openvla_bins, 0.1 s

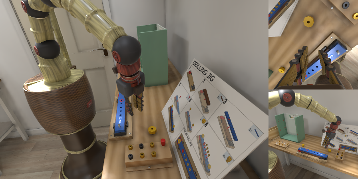R 1 79 641, 8 69 72, -71 55 -44, 29. Base. Camera 488, -12 -87 -47

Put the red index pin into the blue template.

140 133 112 116 109 111 55 128 128 128
